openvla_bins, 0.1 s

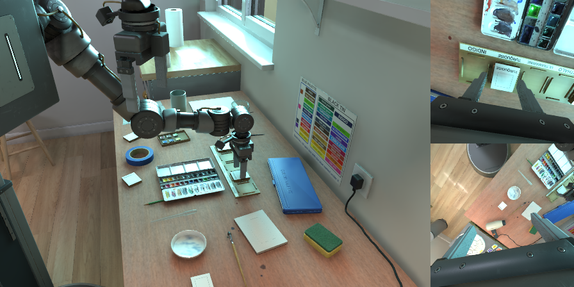R -128 -98 646, 0 85 53, 30 -51 81, 110. L 90 96 1238, 1 86 52, -27 -50 83, 61. Base. Camera 786, 0 -85 -53

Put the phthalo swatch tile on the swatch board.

128 128 128 128 128 128 255 121 131 111 122 132 124 199 128 128 128
